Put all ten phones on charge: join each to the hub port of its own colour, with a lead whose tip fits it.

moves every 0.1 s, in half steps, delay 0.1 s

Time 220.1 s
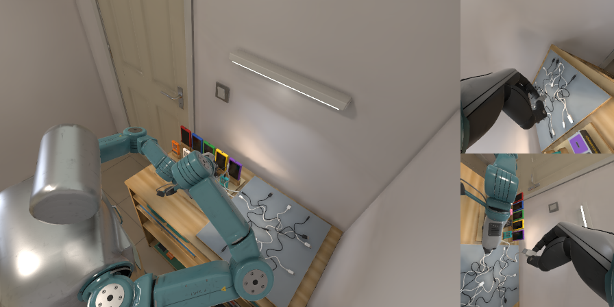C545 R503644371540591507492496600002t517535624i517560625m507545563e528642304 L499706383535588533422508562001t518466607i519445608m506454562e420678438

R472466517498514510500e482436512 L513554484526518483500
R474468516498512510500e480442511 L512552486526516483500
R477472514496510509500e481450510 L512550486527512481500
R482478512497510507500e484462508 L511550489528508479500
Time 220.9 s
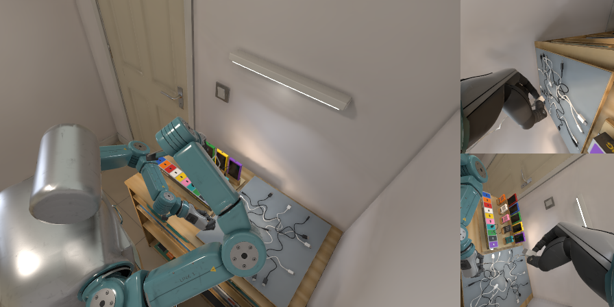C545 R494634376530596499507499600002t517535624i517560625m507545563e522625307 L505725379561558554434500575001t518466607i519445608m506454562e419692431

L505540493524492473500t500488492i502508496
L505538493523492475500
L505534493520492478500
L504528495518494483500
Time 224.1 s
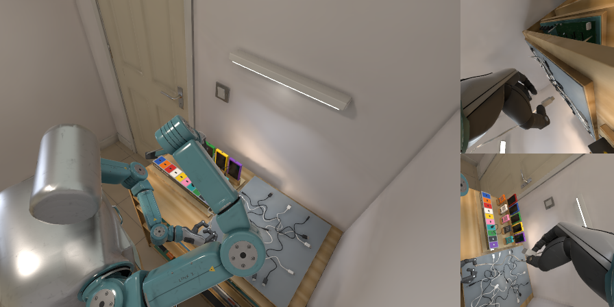C545 R494634376529596498507500600002t518535624i518559625m507545563e521623307 L504737375569518570428501570017t517476606i517431608m506456574e416708417

L454478496505524493500
L450474501506530491500e466468562
L448470505508534490500
L452470506508534490500
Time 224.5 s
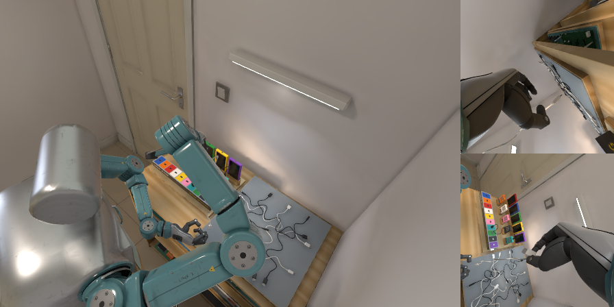C545 R494634376529596498507500600002t519535624i518559625m507545563e521623307 L496733374579513560440501580017t517476606i517431608m506456574e410705426

L454472507506534490500
L464478505506526491500
L477486504504518495500
L488492502
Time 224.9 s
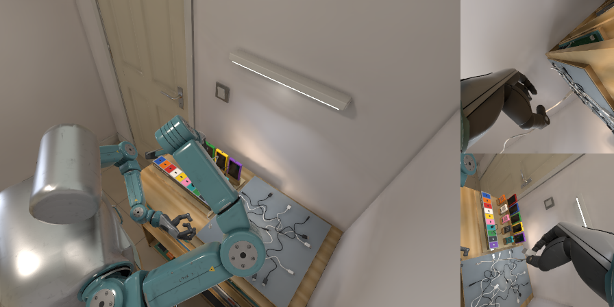C545 R494634376529596498507500600002t519535624i518559625m507545563e521623307 L486726374592505540460500592017t517476606i517431608m506456574e402697437

L495498502501504498500
hold
hold
hold
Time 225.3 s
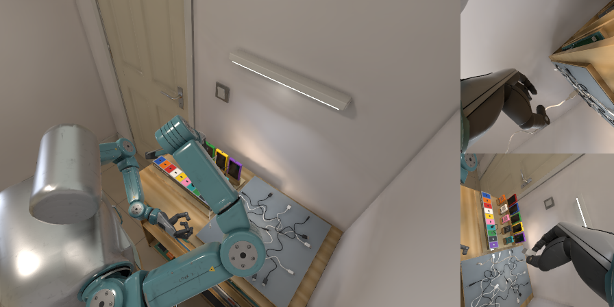C545 R494634376529596498507500600002t519535624i518559625m507545563e521623307 L485726374593503535465500593017t517476606i517431608m506456574e400695439

hold
Lt501502504i499496506
Rt502525490 Lt501511514i498485515
Lt501524517i498472515
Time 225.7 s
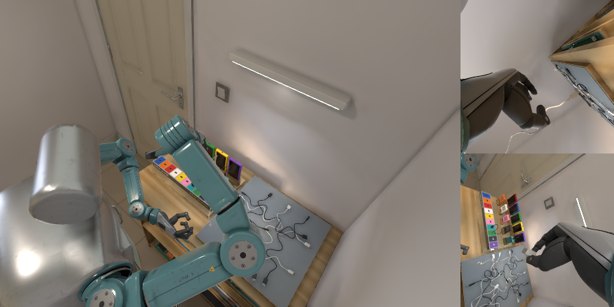C545 R494634376529596498507500600002t519535624i518559625m507545563e521623307 L485726374593503536464500593018t517476607i517430610m506456574e400695439

Lt498530512i499470508
Lt500525503
Lt498513499i501492499
Lt499506499
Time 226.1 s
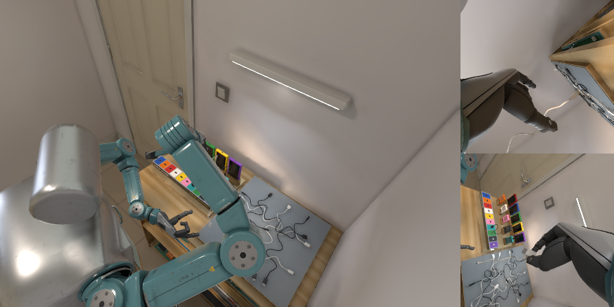C545 R494634376529596498507500600002t518535624i518559625m507545563e521623307 L485726374593503536464500593066t517507624i515396624m506456574e400695439

hold
hold
hold
hold
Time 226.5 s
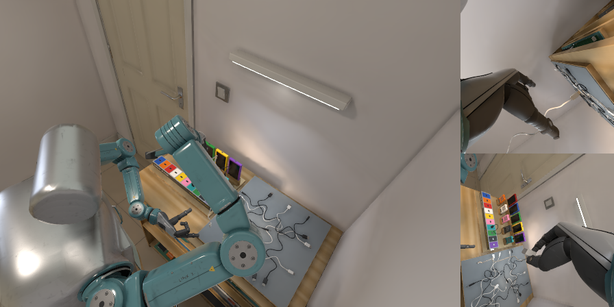C545 R494634376529596498507500600002t518535624i518559625m507545563e521623307 L485726374593503536464500593073t516513623i515394624m506456574e400695439

hold
hold
hold
R501502498 L503500499499500504500t500494501i500504501
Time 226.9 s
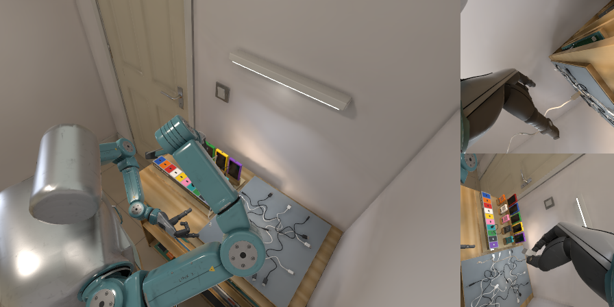C545 R494634376529596498507500600002t518535624i518559625m507545563e521623307 L485726374593503536464500593073t516513623i515394624m506456574e400695439

R500506494e502494486 L504500500497502507500t499488502i499510502
R500512489e503492476 L506502500497504514500t500485501i500511501
R500516485e504494474 L508506501496504520500i500513500
R502518484 L511508500494506526500t500494500i500512500
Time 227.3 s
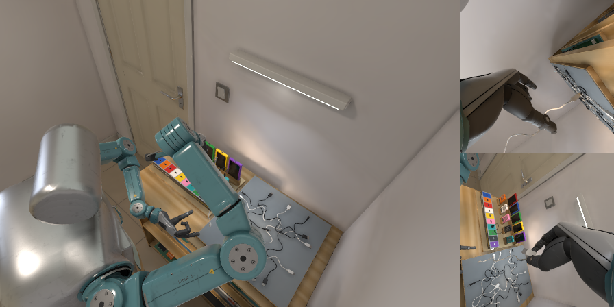C545 R494635375529596498507500600002t518535624i518559625m507545563e522623304 L486726374594509534466499594058t515503624i515404625m506456574e401693440

R502518484 L513508499492508531500i500512500e530456512
R501516487 L515508500491508533500i500506500e536448512
R501514492 L516508498491508533500t500498498i500505500e537446509
R500510496 L515510500491508533500t500492499i500503500e536446506
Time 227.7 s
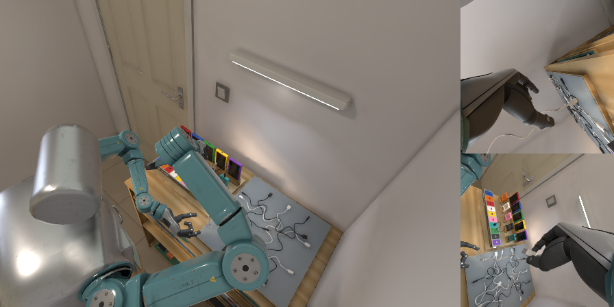C545 R494639372530596498507500600002t518535624i518559625m507545563e524624300 L489729374590533528471498596044t515496625i515418625m506456574e408682443

R500508500 L515510500491506533500t500501500i500502500e540442503
R500506500 L515510500491506533500t500491500i501512499m500500499
R500506500 L517510500491508533500t500498500i500501500m499500500
R500506500 L517510500490508535500t500496500i500498500m500500501
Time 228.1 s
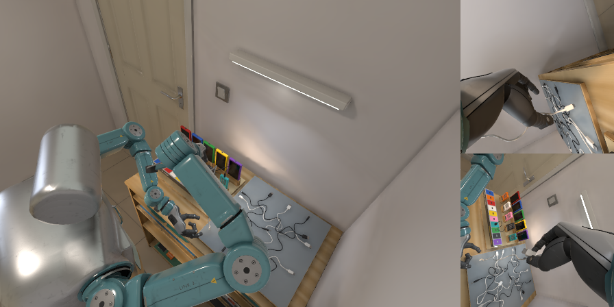C545 R494641371530596498507500600002t518535624i518559625m507545563e524625300 L492732373581555520477498597033t515489625i516426625m506456574e416670443

R500506500 L515510500491508533500t500498500m500500501
R500506500 L515508500492506529500
R500504500 L513506501493504523500t500498500
R500502500 L508504501495504517500
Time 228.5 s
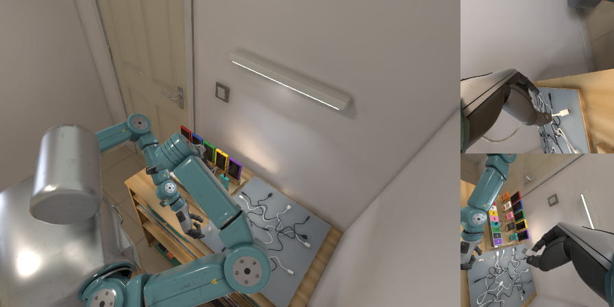C545 R494642371529596498507500600002t518535624i518559625m507545563e524626300 L494734373569572513482499598033t515487625i515421625m506456575e423660440

R500502500 L506504502497502512500
hold
hold
hold
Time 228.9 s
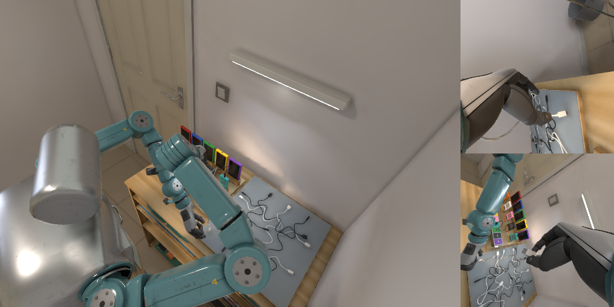C545 R494642371529596498507500600002t518535624i518559625m507545563e524626300 L495735373562578510484500599032t515486625i515421625m506456575e427654438

hold
hold
L500504500500504496500t500494500i500505500
L500508504500508489500t500489500i500511500
L502516512500512483500t500495500i500505500m500500499
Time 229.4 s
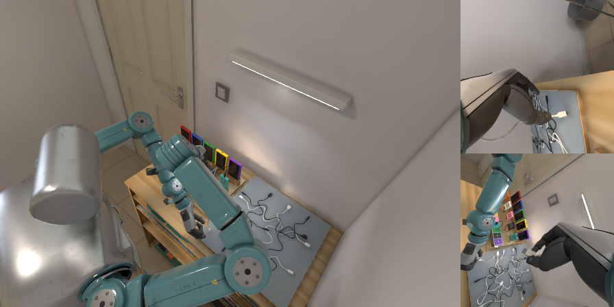C545 R494642371529596498507500600002t518535624i518559625m507545563e524626300 L495736373564576509486500599028t515483625i515424625m506456575e426655438

L503524514499516476500t501483497i501516497m500500497
L502528516499518471500t500498500i500503500m500500499
L503528519499520470500t500495499i500505499
L503530519500522468500t501484495i502515495m500500499
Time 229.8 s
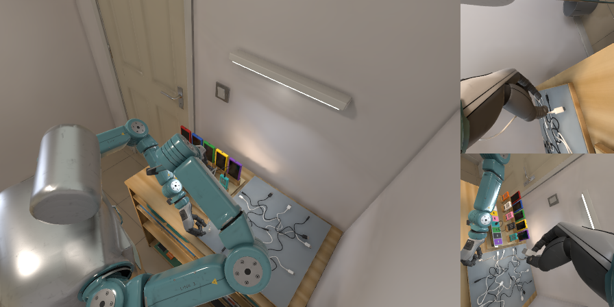C545 R494642371529596498507500600002t518535624i518559625m507545563e524626300 L496740376577564500498502600012t516472624i516435624m506457573e418669442

L503530519500520468500t500497500i500503500m500500501
L503530519501518470500t500506501i499493502
L506528517500518474500t499511503
L513522512499514480500
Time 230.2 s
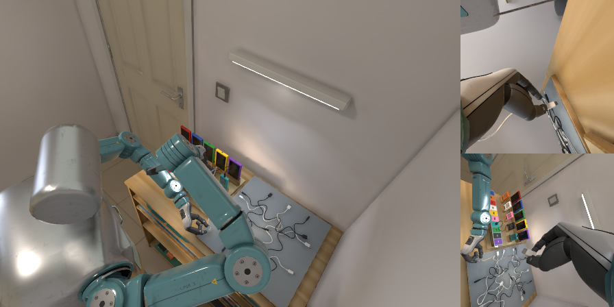C545 R494642371529596498507500600002t518535624i518559625m507545563e524626300 L498746379588545488513501599009t516470623i516436625m506457574e406687441

L519514506501508487500
L520506499
L514502497501500498500
hold
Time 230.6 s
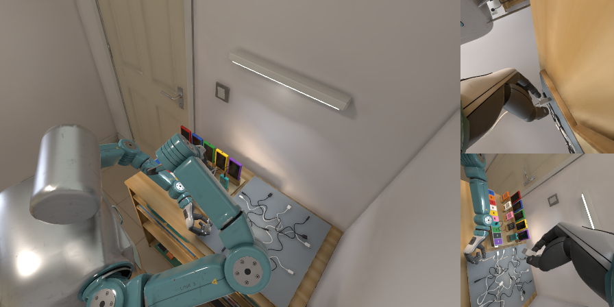C545 R494642371529596498507500600002t518535624i518559625m507545563e524626300 L501748380591538483519499598015t515474624i515432625m506456574e405694437

hold
hold
Lt500494500i500504500
hold
Lt500494500i500504500
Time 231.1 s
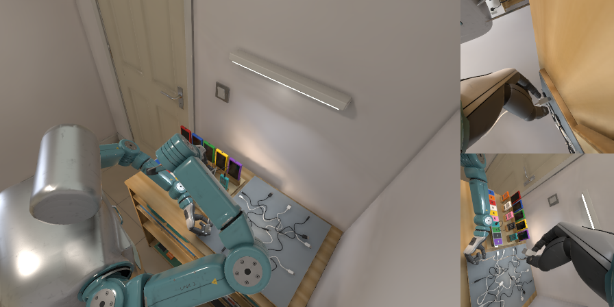C545 R494642371529596498507500600002t518535624i518559625m507545563e524626300 L502748380591538483518499598011t515471625i515434625m506457574e406695437

Lt500495500i500504500
Lt500495500i500504500
Lt500495500i500504500
Lt500495500i500505500
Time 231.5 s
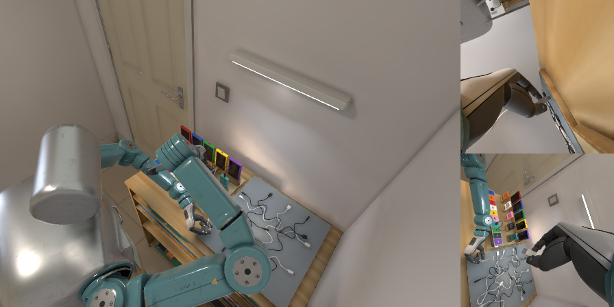C545 R494642371529596498507500600002t518535624i518559625m507545563e524626300 L502748380591538483518499598003t515465625i516439625m506457574e406695437

Lt500499500i500501500
Lt501496498i501505498m500500499
Lt501491497i502508497m500500497
Lt501489496i502510496
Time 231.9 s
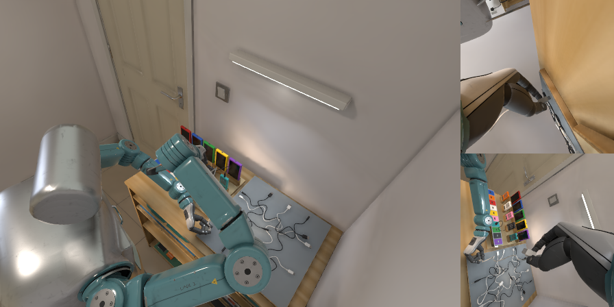C545 R494642371529596498507500600002t518535624i518559625m507545563e524626300 L502748380591538483518499598001t515464624i516440625m506456573e406695437

Li501509497m500500497
Lm500500497
Li501510497m500500497
Lm500500497
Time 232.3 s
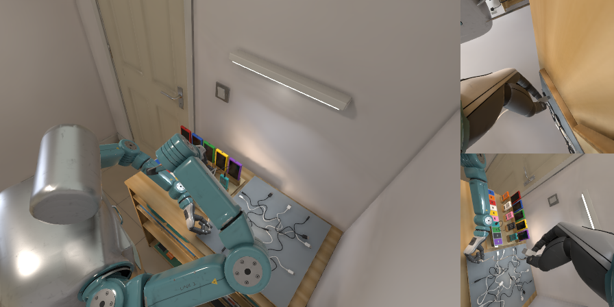C545 R494642371529596498507500600002t518535624i518559625m507545563e524626300 L502748380591538483518499598000t516463624i516440625m506456570e406695437

hold
Lm500500497
L501498498500498500500t501485494i503516494m500500497
L501496498500494500500t502477490i504524489m500500497
L499492497499488502500t502477490m500499498
